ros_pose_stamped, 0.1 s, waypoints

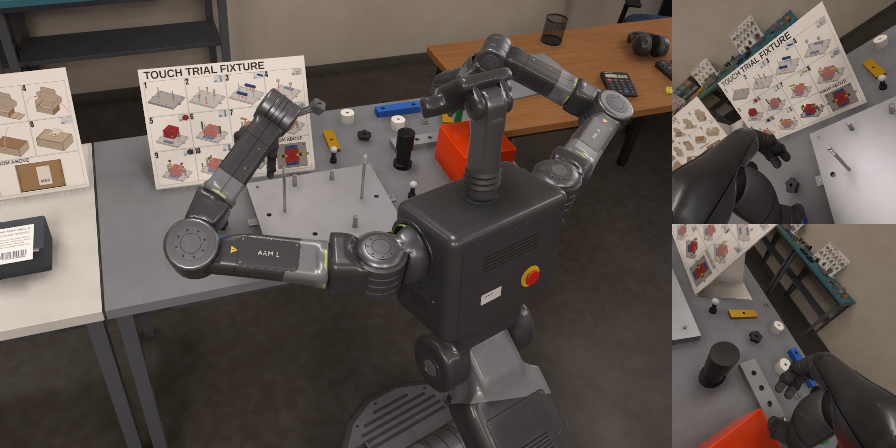R 511 -320 153, -1 0 -100, 96 27 -1, 29, tips 16 25 124, 24 69 125, 6 69 125, -10 40 66, -22 39 59. L 459 245 212, 0 0 -100, -100 1 0, 53, tips 14 -13 125, 24 -81 126, 6 -80 125, -10 -40 66, -21 -39 60. Base. Camera -594 756 1084, 62 -42 -67, -53 -85 4
right_pose: {position: {x: 0.5114, y: -0.3202, z: 0.1531}, orientation: {x: -0.604, y: -0.797, z: 0.002, w: 0.003}}
right_gripper: {position: 0.0291}
right_thumb: {thumb_x: 0.0155, thumb_y: 0.0249, thumb_z: 0.1237}
right_index: {index_x: 0.0242, index_y: 0.0690, index_z: 0.1252}
right_middle: {middle_x: 0.0062, middle_y: 0.0691, middle_z: 0.1249}
right_ring: {ring_x: -0.0099, ring_y: 0.0399, ring_z: 0.0658}
right_little: {little_x: -0.0216, little_y: 0.0394, little_z: 0.0595}
left_pose: {position: {x: 0.4591, y: 0.2450, z: 0.2116}, orientation: {x: -0.705, y: 0.710, z: 0.001, w: 0.001}}
left_gripper: {position: 0.0531}
left_thumb: {thumb_x: 0.0145, thumb_y: -0.0127, thumb_z: 0.1248}
left_index: {index_x: 0.0242, index_y: -0.0810, index_z: 0.1257}
left_middle: {middle_x: 0.0059, middle_y: -0.0805, middle_z: 0.1250}
left_ring: {ring_x: -0.0100, ring_y: -0.0402, ring_z: 0.0659}
left_little: {little_x: -0.0213, little_y: -0.0386, little_z: 0.0595}
base: {forward: 0.0000, left: 0.0000, turn_left: 0.000}

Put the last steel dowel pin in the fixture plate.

right_pose: {position: {x: 0.5563, y: -0.3784, z: 0.0890}, orientation: {x: -0.508, y: -0.861, z: 0.001, w: 0.001}}
right_gripper: {position: 0.0286}
right_thumb: {thumb_x: 0.0157, thumb_y: 0.0250, thumb_z: 0.1238}
right_middle: {middle_x: 0.0061, middle_y: 0.0687, middle_z: 0.1249}
right_ring: {ring_x: -0.0100, ring_y: 0.0401, ring_z: 0.0651}
right_little: {little_x: -0.0209, little_y: 0.0389, little_z: 0.0595}
left_pose: {position: {x: 0.4593, y: 0.2455, z: 0.2111}, orientation: {x: -0.700, y: 0.714, z: -0.002, w: 0.002}}
left_thumb: {thumb_x: 0.0146, thumb_y: -0.0134, thumb_z: 0.1247}
left_index: {index_x: 0.0242, index_y: -0.0812, index_z: 0.1257}
left_middle: {middle_x: 0.0059, middle_y: -0.0805, middle_z: 0.1259}
left_ring: {ring_x: -0.0100, ring_y: -0.0401, ring_z: 0.0659}
left_little: {little_x: -0.0205, little_y: -0.0387, little_z: 0.0590}
base: {forward: 0.0001, left: -0.0001, turn_left: 0.000}
